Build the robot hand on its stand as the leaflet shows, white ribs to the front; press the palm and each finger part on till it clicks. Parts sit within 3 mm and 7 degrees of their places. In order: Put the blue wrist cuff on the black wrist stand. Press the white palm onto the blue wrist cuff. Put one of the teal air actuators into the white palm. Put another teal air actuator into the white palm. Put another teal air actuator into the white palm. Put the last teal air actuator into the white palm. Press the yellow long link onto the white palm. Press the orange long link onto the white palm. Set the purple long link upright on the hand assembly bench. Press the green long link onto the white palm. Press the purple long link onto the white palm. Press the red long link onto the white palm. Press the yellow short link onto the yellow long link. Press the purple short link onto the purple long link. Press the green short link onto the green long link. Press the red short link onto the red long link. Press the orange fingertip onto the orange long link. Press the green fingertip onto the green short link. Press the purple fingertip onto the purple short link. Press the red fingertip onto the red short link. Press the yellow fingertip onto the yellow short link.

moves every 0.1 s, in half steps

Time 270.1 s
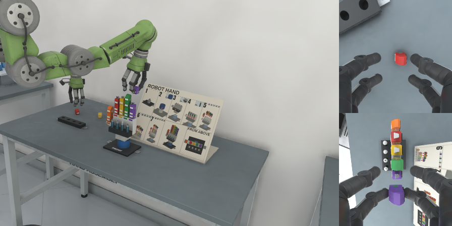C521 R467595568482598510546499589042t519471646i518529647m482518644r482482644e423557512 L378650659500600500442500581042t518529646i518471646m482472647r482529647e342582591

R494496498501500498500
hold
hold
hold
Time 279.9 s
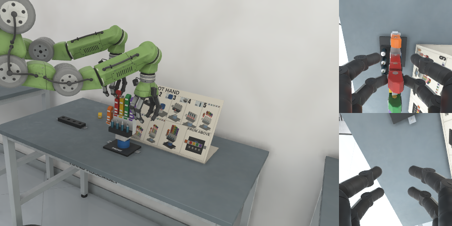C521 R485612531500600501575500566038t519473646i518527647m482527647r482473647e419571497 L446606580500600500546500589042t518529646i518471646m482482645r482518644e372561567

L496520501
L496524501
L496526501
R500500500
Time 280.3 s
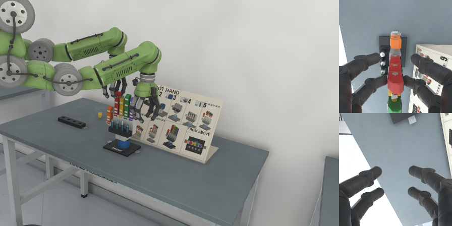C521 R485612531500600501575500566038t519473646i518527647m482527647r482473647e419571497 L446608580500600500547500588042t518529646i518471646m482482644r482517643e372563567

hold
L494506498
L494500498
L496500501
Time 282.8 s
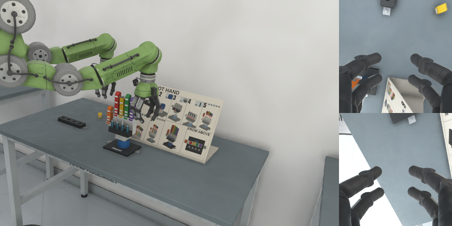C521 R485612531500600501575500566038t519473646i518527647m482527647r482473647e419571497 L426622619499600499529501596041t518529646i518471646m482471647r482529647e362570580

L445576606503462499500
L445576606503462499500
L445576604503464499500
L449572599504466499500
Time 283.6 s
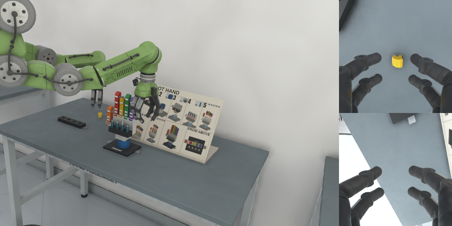C521 R485612532500600501575500566038t519473646i518527647m482527647r482473647e419571497 L408648656499600499487501599041t518529646i518471646m482471647r482529646e359575598

hold
hold
hold
hold
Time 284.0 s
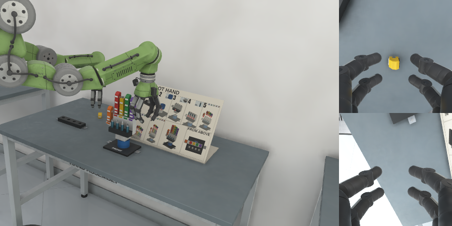C521 R485612531500600501575500566038t519473646i518527647m482527647r482473647e419571497 L408649657499600500486500599041t518529646i518471646m482471647r482529646e359575598

hold
L501498498
L501498496
hold
hold
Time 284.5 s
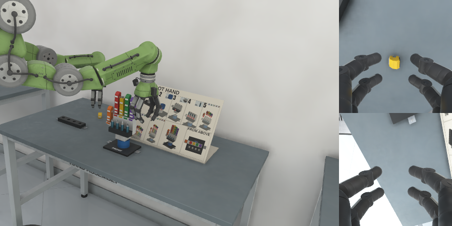C521 R485612532500600501575500566038t519473646i518527647m482527647r482473647e419571497 L408649656499600500486500599041t518529646i518471646m482471647r482529646e359575598

hold
L499514497
L499532497501500498500
L499550497
L499554497
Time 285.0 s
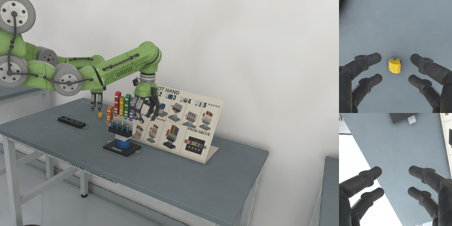C521 R485612532500600501575500566038t519473646i518527647m482527647r482473647e419571497 L408655656500600500486500599041t518529646i518471646m482471647r482529646e359577598

L499550497
L499540497
L498528499
L499518497
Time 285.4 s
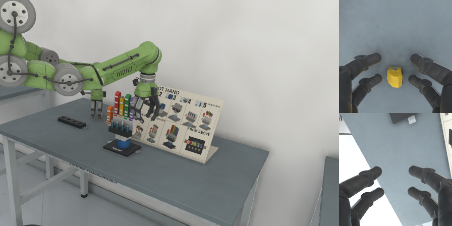C521 R485612532500600501575500566038t519473646i518527647m482527647r482473647e419571497 L408664656500600500486500599041t518529646i518471646m482471647r482529646e360578600

hold
hold
L498498499
hold
Lm500509500r500490500
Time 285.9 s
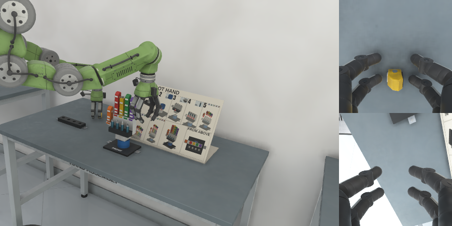C521 R485612532500600501575500566038t519473646i518527647m482527647r482473647e419571497 L408665656500600500486500599041t518529646i518471646m482471647r482529646e361578600

Lm500517497r500483497
Lm500521493r500479493
Lm500520492r500480492
Lm500520491r500480491
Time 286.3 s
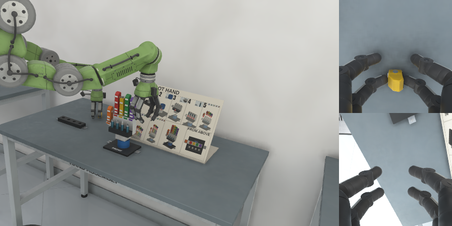C521 R485612532500600500575500566038t519473646i518527647m482527647r482473647e419571497 L408665656500600500486500599041t518529646i518471646m482482645r482518645e361578600

hold
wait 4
L499482496500502500500
L505460491
L521434475500506500500
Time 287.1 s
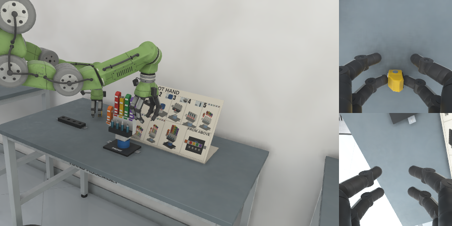C521 R485612532500600500575500566038t519473646i518527647m482527647r482473647e419571497 L409662656500600500487500599041t518529646i518471646m482482645r482518644e360578599

L540420456500510500500
L558412437500516500500
L569410424499520502500
L575414419499522502500
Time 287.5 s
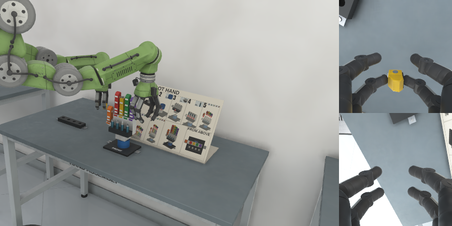C521 R485612531500600500575500566038t519473646i518527647m482527647r482473647e419571497 L419645644500600501497499600041t518529646i518471646m482482645r482518644e362575592

L575416417497522501500
L571418412497522501500
L568416408497524501500
L561416404497524501500
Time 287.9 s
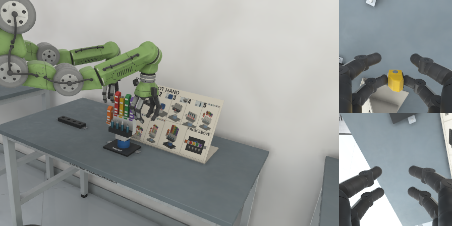C521 R485612532500600500575500566038t519473646i518527647m482527647r482473647e419571497 L434628627500600501513499599041t518529646i518471646m482482645r482518644e369569585

L554416400498522499500
L547416395498522499500
L539418393499522502500
L533418391499524502500
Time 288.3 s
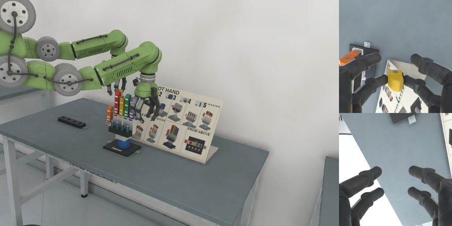C521 R485612531500600500575500566038t519473646i518527647m482527647r482473647e419571497 L444611606500600502528498596041t518529646i518471646m482482645r482518644e373561577

L530422390497524501500
L526426388497522501500e523460461
L522438394497518501500
L518466413497512501500
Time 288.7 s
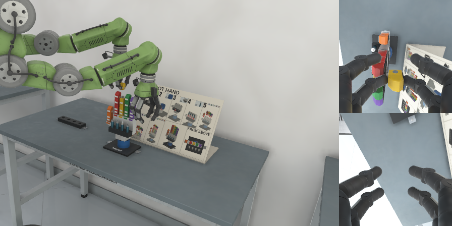C521 R485612531500600500575500566038t519473646i518527647m482527647r482473647e419571497 L450597584500600502543498591041t518529646i518471646m482482645r482518644e377553569

L512496437497508501500
L507520466
L499530489
L496524499
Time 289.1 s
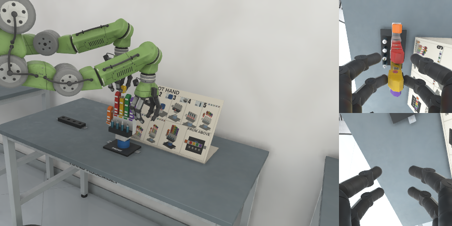C521 R485612531500600501575500566038t519473646i518527647m482527647r482473647e419571497 L452599576499600501546500589041t518529646i518471646m482482645r482518644e378554565

hold
hold
hold
hold
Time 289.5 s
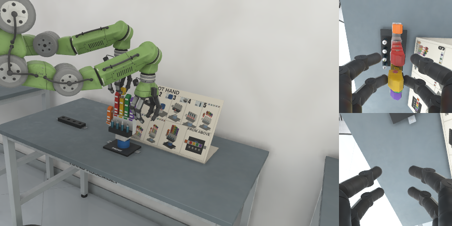C521 R485612531500600501575500566038t519473646i518527647m482527647r482473647e419571497 L452600576499600501546500589041t518529646i518471646m482482645r482518644e378554565

hold
L495498503
hold
hold
hold
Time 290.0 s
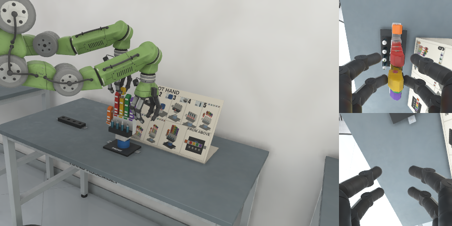C521 R485612531500600501575500566038t519473646i518527647m482527647r482473647e419571497 L452600576499600501546500589041t518529646i518471646m482482645r482518644e377554565

L497502501
L499506504499500502500
L499510504
L499510502
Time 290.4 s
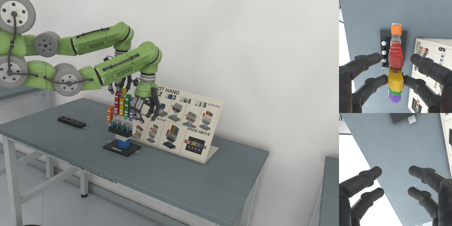C521 R485612531500600501575500566038t519473646i518527647m482527647r482473647e419571497 L452602577498600500546500589041t518529646i518471646m482482645r482518644e378555566

L498510499
L496510499
L494514500
L496516501
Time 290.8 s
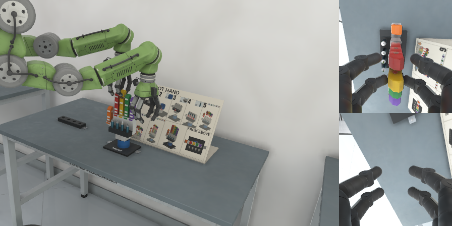C521 R485612531500600501575500566038t519473646i518527647m482527647r482473647e419571497 L452604576499600500546500589041t518529646i518471646m482482644r482518644e378556566

L496518501
L496520501
L496524501
L496526501
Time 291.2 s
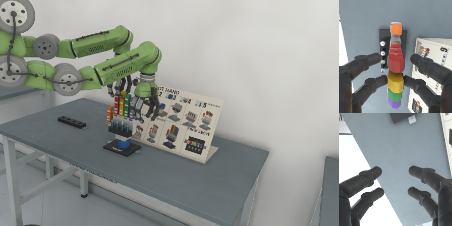C521 R485612531500600501575500566038t519473646i518527647m482527647r482473647e419571497 L452606576499600500546500589041t518529646i518471646m482482644r482518643e378557566

hold
hold
L496508501
L496500501
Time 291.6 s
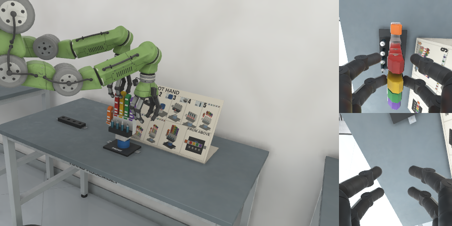C521 R485612531500600501575500566038t519473646i518527647m482527647r482473647e419571497 L452605577500600500546500589041t518529646i518471646m482482644r482517643e378558566

L496500501
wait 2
Lm500515495r500486495
L496500499m500505499r500495499
Lt500501500i500499500m500499500r500501500
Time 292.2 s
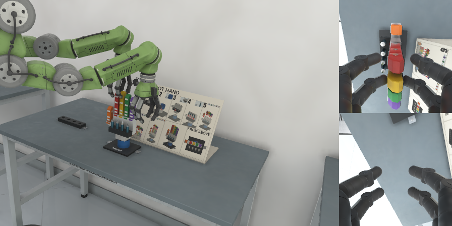C521 R485612531500600501575500566038t519473646i518527647m482527647r482473647e419571497 L452605577499600500546500589041t518529646i518471646m482481645r482518644e378557566

Lt500502500i500498500m500499500
Lt500503500i500497500m500498500r500501500
Lt500503500i500497500m500498500r500502500
Lt500506500i500494500m500492500r500508501
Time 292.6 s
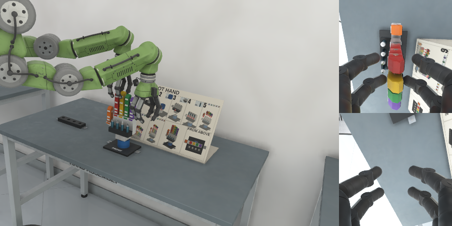C521 R485612531500600501575500566038t519473646i518527647m482527647r482473647e419571497 L452605576498600500546500589046t518531646i518469646m482479645r482520644e378557566

Lt500508500i500492500m500485501r500518502
Lt500505500i500494500m500486501r500516502
Lm500490501
Lm500495501
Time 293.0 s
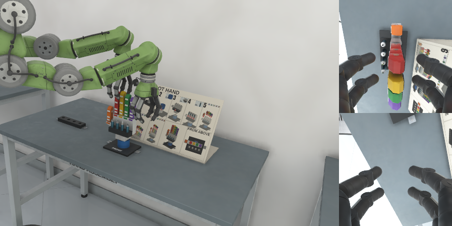C521 R485612531500600501575500566038t519473646i518527647m482527647r482473647e419571497 L452605576498600500546500589059t518538646i518462646m482465646r482536646e378557566

Lr500502501
hold
L496498501m500499500
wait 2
L497494501
L497480501
